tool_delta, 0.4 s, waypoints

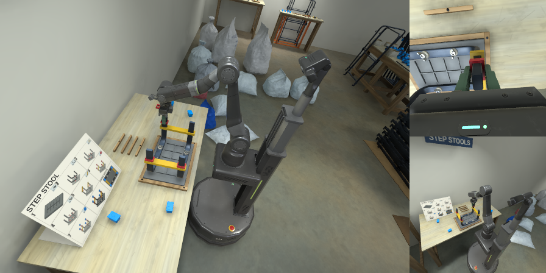R -112 847 997, 0 100 0, 13 0 99, 27. Base. Camera 1047, 11 68 72, 99 -16 0

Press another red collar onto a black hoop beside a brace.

R500500530500500500473 B500500500
